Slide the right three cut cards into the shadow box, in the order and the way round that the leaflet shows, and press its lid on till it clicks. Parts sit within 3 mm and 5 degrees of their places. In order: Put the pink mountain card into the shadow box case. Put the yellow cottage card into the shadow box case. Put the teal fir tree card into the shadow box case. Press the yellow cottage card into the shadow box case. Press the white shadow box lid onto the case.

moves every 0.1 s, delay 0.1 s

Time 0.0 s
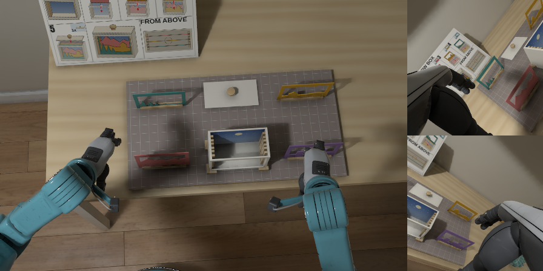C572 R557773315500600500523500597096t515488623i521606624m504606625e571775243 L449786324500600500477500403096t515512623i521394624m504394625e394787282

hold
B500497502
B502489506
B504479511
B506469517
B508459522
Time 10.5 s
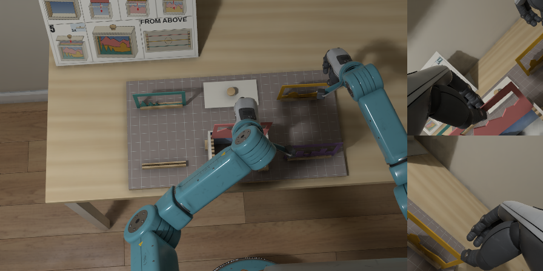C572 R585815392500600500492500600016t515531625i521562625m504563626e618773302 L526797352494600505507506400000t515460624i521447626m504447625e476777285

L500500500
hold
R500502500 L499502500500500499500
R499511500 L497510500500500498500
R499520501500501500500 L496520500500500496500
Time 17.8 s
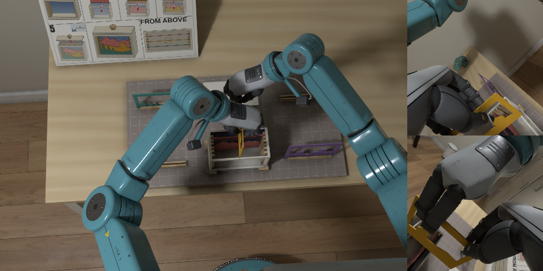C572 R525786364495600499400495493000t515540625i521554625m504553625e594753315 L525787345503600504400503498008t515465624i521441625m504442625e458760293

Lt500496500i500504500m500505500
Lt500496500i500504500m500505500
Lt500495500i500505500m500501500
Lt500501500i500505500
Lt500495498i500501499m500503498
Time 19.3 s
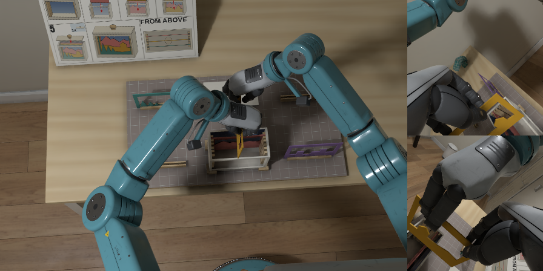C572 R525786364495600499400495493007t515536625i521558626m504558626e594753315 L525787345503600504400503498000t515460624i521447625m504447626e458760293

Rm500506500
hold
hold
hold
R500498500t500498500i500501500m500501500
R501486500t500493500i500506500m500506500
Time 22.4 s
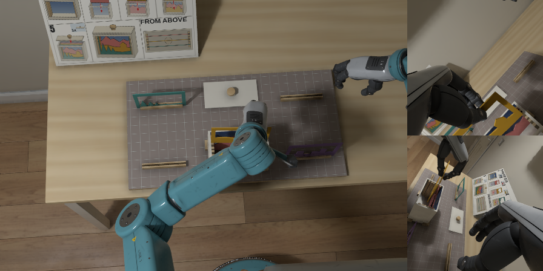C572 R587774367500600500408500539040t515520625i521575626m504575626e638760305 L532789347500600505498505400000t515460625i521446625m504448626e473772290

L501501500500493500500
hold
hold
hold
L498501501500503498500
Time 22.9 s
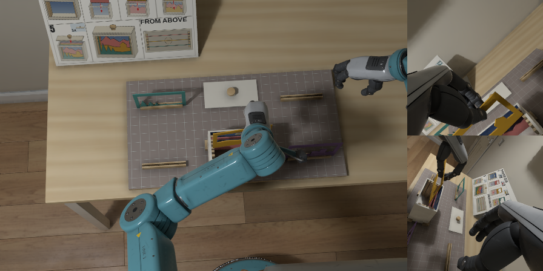C572 R587774367500600500408500539040t515520625i521575626m504575626e638760305 L533790347500600505507505400000t515460625i521446625m504448626e474772290

L497503501501505497500
L497503500502505497500
L497504500502505497500
L499506500
L499508500500502499500
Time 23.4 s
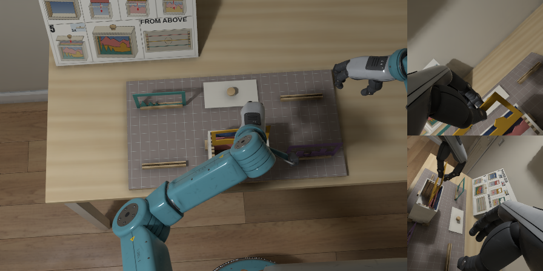C572 R587774367500600500408500539040t515520625i521575626m504575626e638760305 L532791348505600507499507400000t515460625i521446625m504448626e470774287

L499509500500501499500
L499509500
L499506500
L500502500
hold
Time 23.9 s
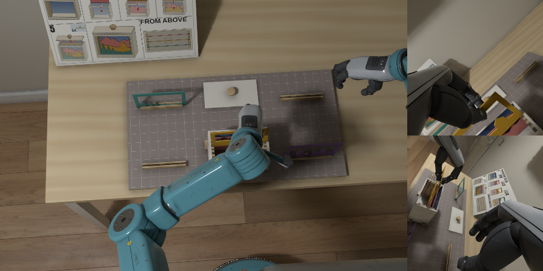C572 R587774367500600500408500539040t515520625i521575626m504575626e638760305 L531795348506600507498507400000t515460625i521446625m504448626e469775285

hold
L499501500
L499502500500500501500
L500505500500500502500
L502506500500500503500
hold
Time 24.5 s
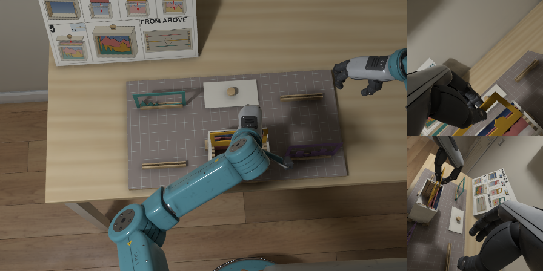C572 R587774367500600500408500539040t515520625i521575626m504575626e638760305 L531796348504600507498507400000t515460625i521446625m504448626e469775285

L501501500
hold
hold
L502511500500500502500
L504522500500500504500e504503498
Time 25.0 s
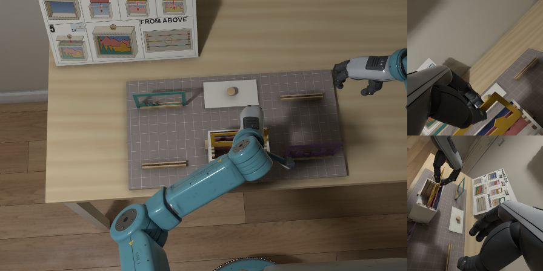C572 R587774367500600500408500539040t515520625i521575626m504575626e638760305 L531797348502600507498507400000t515460625i521446625m504448626e469775285

L504530500e503505496
L502533500500500502500
L500535500
L500533500
L500526499t500493498m500502499
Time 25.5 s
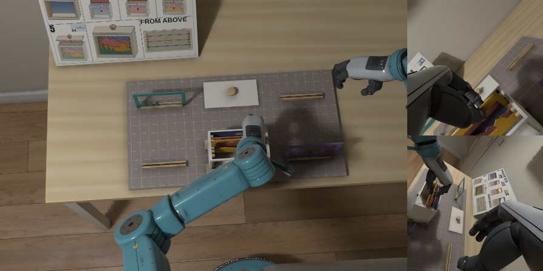C572 R587774367500600500408500539040t515520625i521575626m504575626e638760305 L533816348498600507498507400000t515460625i521446625m504448626e471779281

L500518499t500495498i500502499
L500509500t500498500i500501500m500501500
Lt500501500i500499500m500499500
Lt500501500i500499500
Lt500502500i500498500m500498500
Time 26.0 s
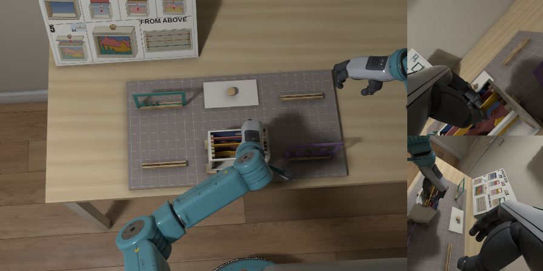C572 R587774367500600500408500539040t515520625i521575626m504575626e638760305 L533821348498600507498507400001t515461625i521445625m504446626e471781280

Lt500503500i500497500m500497500
Lt500505500i500494500m500493500
Lt500506500i500494500m500492500
Lm500493500
Lm500495500
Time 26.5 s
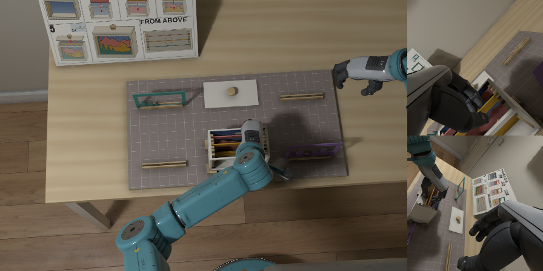C572 R587774367500600500408500539040t515520625i521575626m504575626e638760305 L533821348498600507498507400013t515467625i521439625m504440625e471781280

Lm500496500
hold
hold
hold
L500486501
L497474503
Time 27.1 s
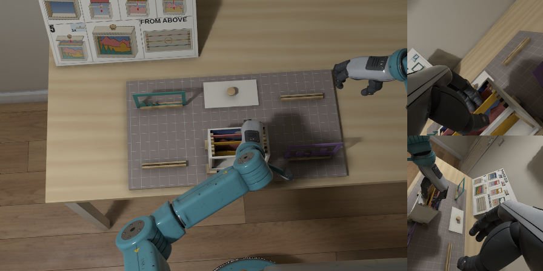C572 R587774367500600500408500539040t515520625i521575626m504575626e638760305 L533820348498600507498507400016t515469625i521438625m504437625e471780280

L483476511499499500500m500500501e488489509
L468486519m500502500e480487507
L460495525499498499500e477488503
L457501526498498499500
L457503526498498499500
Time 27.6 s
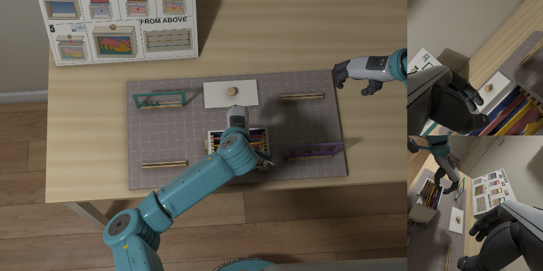C572 R587774367500600500408500539040t515520625i521575626m504575626e638760305 L519812356499600505500505400016t515469625i521438625m504437625e462774283

L457503527
L456503527499498500500
L456503527499498500500
L457503526499498500500
L456503527499498500500
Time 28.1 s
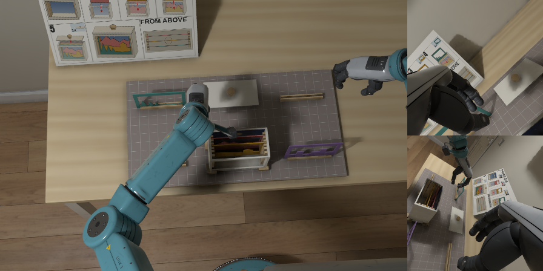C572 R587774367500600500408500539040t515520625i521575626m504575626e638760305 L496814370499600502503502400016t515469625i521438625m504437625e455769284

L457503527499498499500
L458503526499498499500
L465503521
L475502515500499500500
L487501508
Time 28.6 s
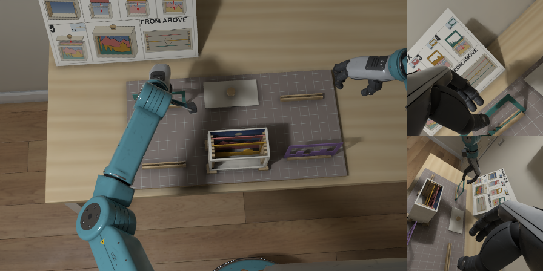C572 R587774367500600500408500539040t515520625i521575626m504575626e638760305 L475815383500600500506500400016t515469625i521438625m504437625e455763289

hold
hold
hold
L500511500
L500521500
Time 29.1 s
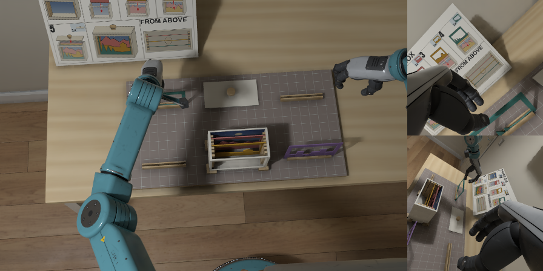C572 R587774367500600500408500539040t515520625i521575626m504575626e639760305 L473815384500600500506500400016t515469625i521438625m504437625e455762290

L501523500
L500518500
L500510499
hold
hold
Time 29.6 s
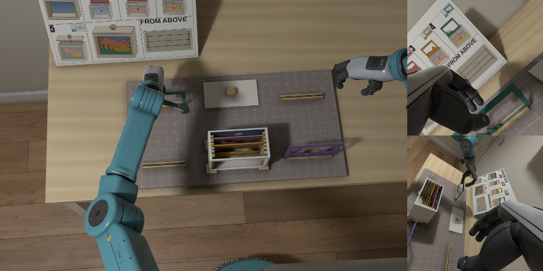C572 R587774367500600500408500539040t515520625i521575626m504575626e638760305 L473824384500600500506500400016t515469625i521438625m504437625e458765289

Lt500496500i500503500m500503500
L500500501t500494500i500505500m500505500
Lt500494500i500505500m500505500
Lt500494500i500505500m500505500
Lt500494500i500505500m500505500
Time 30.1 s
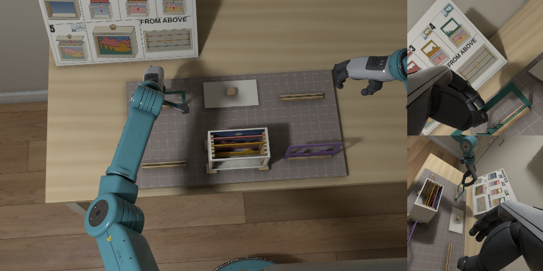C572 R587774367500600500408500539040t515520625i521575626m504575626e638760305 L473824384500600500506500400005t515463625i521443625m504442625e458765290

Lt500495500i500506500m500505500
Lt500497499i500503500m500501500
Lt500493497i499503498m500501499
Lt501491497
Li500504498m500503498
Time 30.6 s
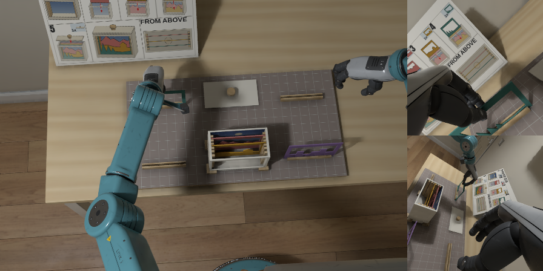C572 R587774367500600500408500539040t515520625i521575626m504575626e638760305 L473824384500600500506500400000t515459625i521446626m504445625e458765290

hold
L500498499
L500488499e492494500
L500475499
L500461499
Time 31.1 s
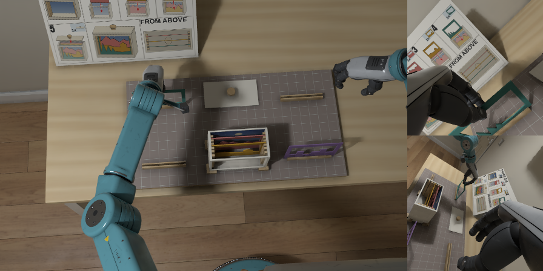C572 R587774367500600500408500539040t515520625i521575626m504575626e638760305 L473819384500600501506501400000t515459625i522446625m504446625e455763289

L501452499500500500500
L505447497501500500500
L510448492
L520456483501500500500
L531467475
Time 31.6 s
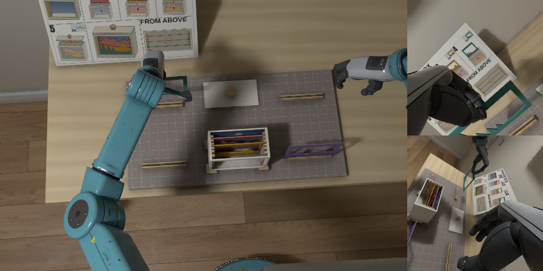C572 R587774367500600500408500539040t515520625i521575626m504575626e638760305 L478794380500600503507503400000t515459625i522446625m504446625e449757289

L539482470
L543494467500500500500
L545501465e506511497
L545503464500500500500
L544503465
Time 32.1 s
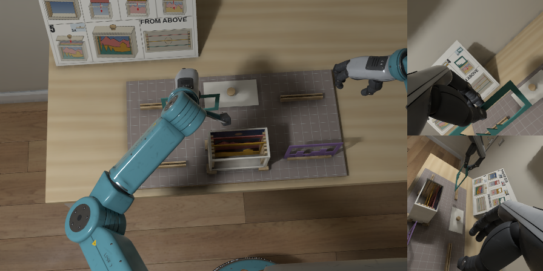C572 R587774367500600500408500539040t515520625i521575626m504575626e638760305 L500789362500600504507504400000t515459625i522446625m504446625e451762287

L544503465500500500500
L544504465
L543503466
L536502472500500500500
L527502479
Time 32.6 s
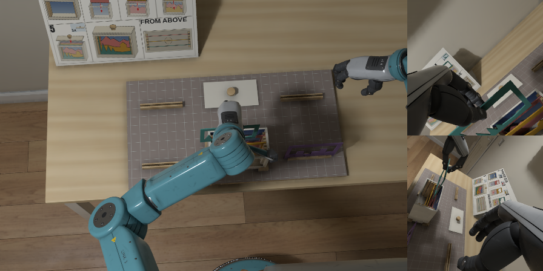C572 R587774367500600500408500539040t515520625i521575626m504575626e638760305 L522790345500600505507505400000t515459625i522446625m504446625e462769288

L515502488
hold
hold
hold
L503501501498501503500
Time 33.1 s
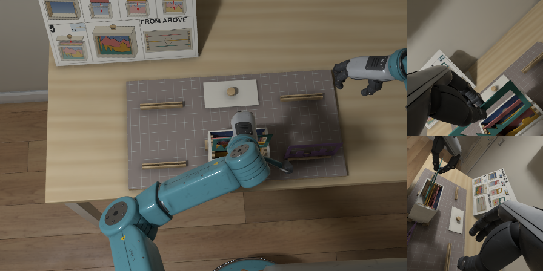C572 R587774367500600500408500539040t515520625i521575626m504575626e638760305 L526791342500600505507505400000t515459625i522446625m504446625e465770288

L505503501497502505500
L504505500498502504500
L502506500499501502500e500498502
L501508500
L501508500
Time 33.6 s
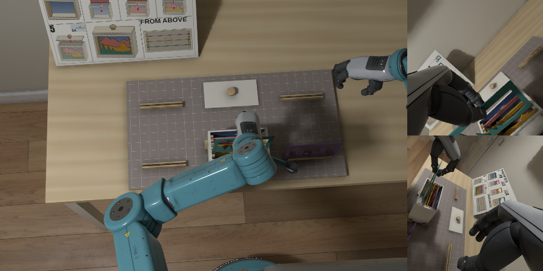C572 R587774367500600500408500539040t515520625i521575626m504575626e638760305 L527794342494600502505502400000t515459625i522446625m504446625e467769290

L501506500
L500502500
hold
hold
L501500500
L501501500501500500500
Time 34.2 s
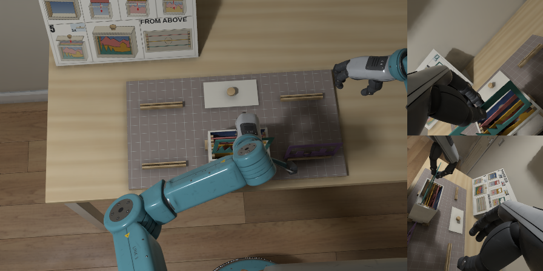C572 R587774367500600500408500539040t515520625i521575626m504575626e638760305 L527795342494600501505502400000t515459625i522446625m504446625e467770289

L500504500501500499500
L498506500500500498500
hold
L499502500500500499500
hold
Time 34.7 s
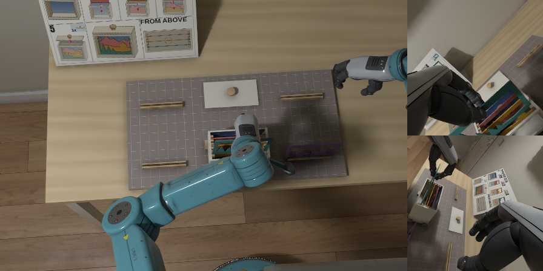C572 R587774367500600500408500539040t515520625i521575626m504575626e638760305 L527797342496600502505502400000t515459625i522446625m504446625e466771288

hold
L498510499500500498500
L496521499500500497500
L495530500500500497500i499506498m501502499
L497534500501500498500
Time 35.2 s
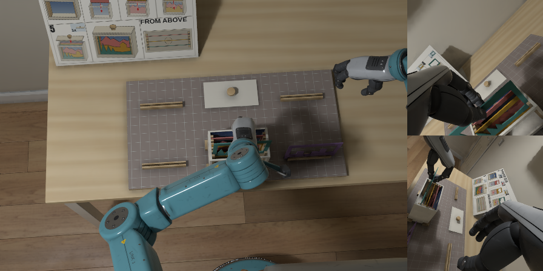C572 R587774367500600500408500539040t515520625i521575626m504575626e639760305 L526803342499600502505502400000t515459625i522446625m504446625e464773286

L499536500
L500533500e499507491
L500526500
L500517500t500495499i499504499m500502500
L500509499t500498500i500501500m500501500
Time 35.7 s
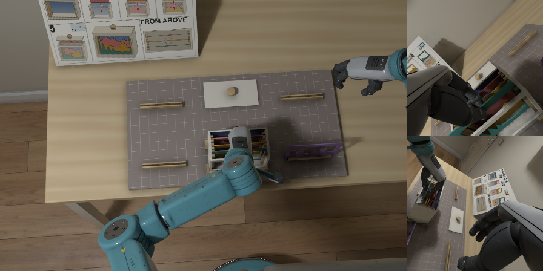C572 R587774367500600500408500539040t515520625i521575626m504575626e638760305 L526820342500600503505503400000t515459625i521446626m505445625e463778279

Lt500501500i500499500m500499500
L500500500
Lt500502499i500498499m500498499
Lt500503500i500498500m500497500
Lt500508500i500494500m500494500
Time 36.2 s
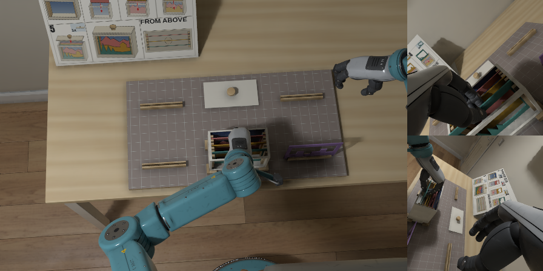C572 R587774367500600500408500539040t515520625i521575626m504575626e638760305 L526821342500600503505503400001t515460624i521444625m504443625e463778279

Lt500512500i500494500m500493500
Lt500513500m500492501
Lt500514501m500491502
Lt499515502i500496501m499491503
Lt499516503m499490503
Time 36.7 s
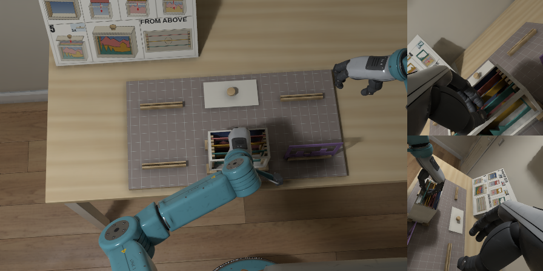C572 R587774367500600500408500539040t515520625i521575626m504575626e638760305 L526820342500600503505503400006t516462621i521441625m505441623e463778279

Lt499517503i500495501m499490503
Lt499517504m499490503
Lt499518504m499489503
Lt500517504m500491503
L499495498i500496501
